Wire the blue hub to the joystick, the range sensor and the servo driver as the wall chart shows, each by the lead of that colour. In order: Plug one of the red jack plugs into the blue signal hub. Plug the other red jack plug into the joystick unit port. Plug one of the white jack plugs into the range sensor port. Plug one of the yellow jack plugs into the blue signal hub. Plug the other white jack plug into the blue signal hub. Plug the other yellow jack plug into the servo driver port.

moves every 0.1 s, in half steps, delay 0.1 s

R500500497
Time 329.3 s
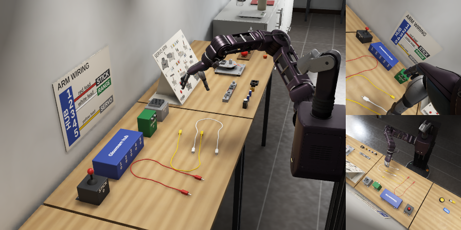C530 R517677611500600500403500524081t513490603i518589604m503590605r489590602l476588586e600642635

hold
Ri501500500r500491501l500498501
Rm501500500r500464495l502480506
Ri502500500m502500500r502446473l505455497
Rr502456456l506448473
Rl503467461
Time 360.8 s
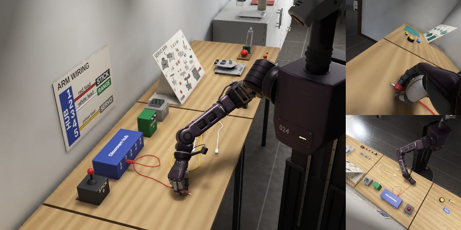C530 R502747538518598488446500416012t513526604i520550606m506551605r492534556l482532550e558676591

Rt500499501i500500499
Rt500502499i500498499m499500500
Rt501508498i499495499m499499499r500500499l500500499
Rt501514495i499492498m499496497r500500497l501500498
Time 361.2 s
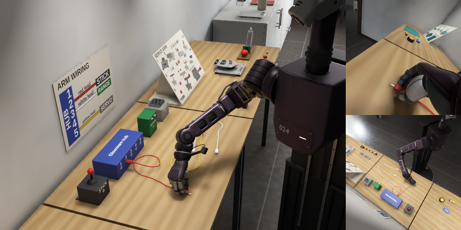C530 R502747538518598488446500416011t513525605i520549605m505549605r492534556l482532550e558676591

R499500499t501516495i498491497m500494497
R499490499l501501498
R500474497t501512496i498492497m500495498r500500498l501500498
R500454497t502510497i499493498m500496499r500500498
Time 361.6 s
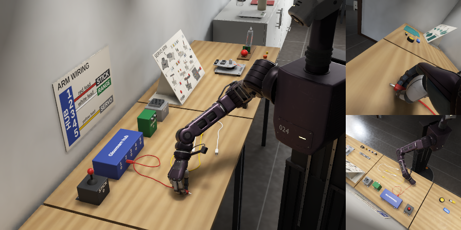C530 R502746538518598488446500416008t512527604i520548605m506549604r492534553l483533548e558676591

R500442497r500500498l500500498
R500456497r500500498l500500498
Rt502511497r500500498
Rt501510497m499496498r500500498l500500498
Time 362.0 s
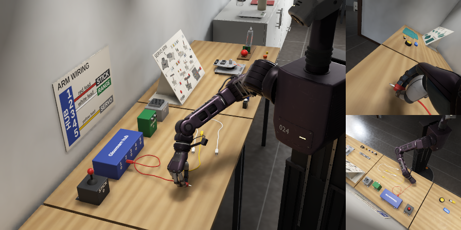C530 R503737538518598489446500416009t512527604i520547606m506549605r492534550l482533545e558671595

Rr500501498
Rl500501499
Rr500501499
R497496497500504500500
R485480495500520500500
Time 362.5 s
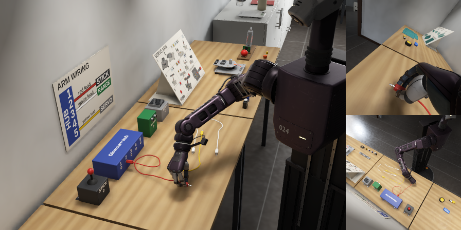C530 R502737538518598489446500416009t512527604i520547606m505549605r492535548l482534544e559671595

R468464492501540501500t502511497r500501499l500501499
R454456486501560501500
R444456482501574499500
R441464479500582500500t502513496i498492497m500495498r499501499e524574447
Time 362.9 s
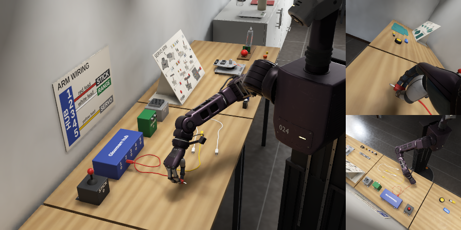C530 R497732537515598485428500430009t512527604i520547606m505549605r492535547l482535543e560672595

R444472479500584500500t502514495i498491496e519590427
R447480479502584496500t503515495m500494497e502592412
R448486480503584492500e477580412
R450492479502582487500e448552434
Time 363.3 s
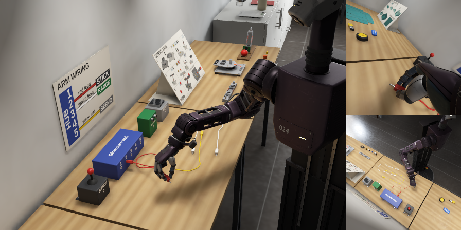C530 R486726534506598480402501478008t512527604i520547605m506549605r491536547l482535543e563687582

R454498481500580486500e423516468
R458500482498572486500e389458526
R464502485496564487500e354392567
R468504486495562486500e330350565
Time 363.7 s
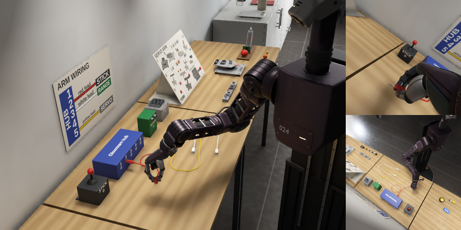C530 R476725530503597477405510531008t512527604i520547605m506549605r491536547l482535543e550691575

R466506491492570483500e331348523
R463508493489578483500e359378482
R460510496486582486500e396416464
R463512496485582487500e427450459
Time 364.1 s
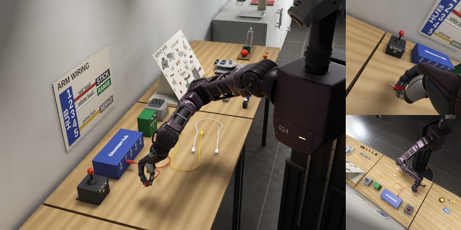C530 R469727527501596471430521568008t512527604i520547605m506549605r491536547l482535543e519665581

R465516498482582487500e450478459
R466518496479582490500e467496462
R468520495478580494500e474500467
R468522495477580497500e478502468
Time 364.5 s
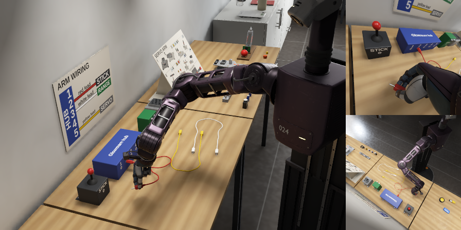C530 R462729527492593464472533590008t512527604i520547605m506549605r491536547l482535543e508659573

R466526499477578499500e484510471
R463528502482574501500
R460528508486554502500
R462524509491532503500
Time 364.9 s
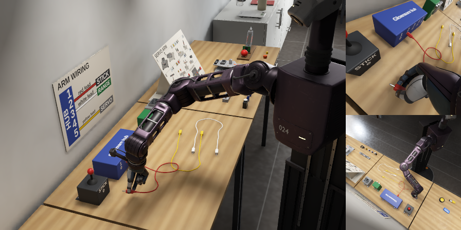C530 R454735527470587460526548584008t512527604i520547605m506549605r491536547l482535543e505661568

R469516511
R476508509
R486504505t503512497i498492497m499496499
R493502501t503510497i498493497m499497499
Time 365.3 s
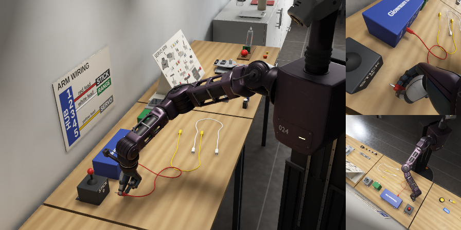C530 R447738529464585461537551577008t512527604i520547605m506549605r491536547l482535543e504664563

hold
R500498500500502500500
hold
hold
